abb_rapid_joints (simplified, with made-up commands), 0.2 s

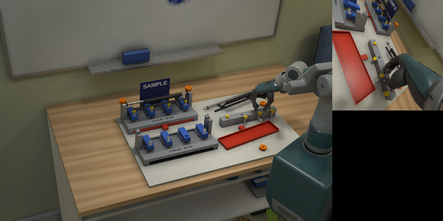R joints 105 90 -114 101 96 -46 -13, 489 -420 81, 0 -1 -100, 94 34 -1, 17, tips 15 31 125, 24 63 126, 7 63 125, -10 40 66, -21 39 59. Torso joints 577. Camera -320 953 1197, 56 -57 -60, -69 -72 4
MoveAbsJ [105.4,89.9,-113.6,100.7,95.6,-45.8,-12.7], v10, fine, tool0;
g_MoveTo 17.3;
Set_thumb [14.7,30.7,124.6];
Set_index [24.2,63.3,126.0];
Set_middle [6.7,62.7,125.1];
Set_ring [-9.9,40.1,66.1];
Set_little [-21.5,39.1,59.5];
Set_torso [576.5];

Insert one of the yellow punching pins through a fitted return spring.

MoveAbsJ [104.7,89.8,-114.0,100.8,95.3,-44.6,-12.6], v20, fine, tool0;
g_MoveTo 17.6;
Set_thumb [14.7,30.2,124.5];
Set_index [24.2,63.4,126.0];
Set_middle [6.7,62.8,125.1];
Set_ring [-9.9,40.1,66.2];
Set_little [-21.2,39.1,59.5];
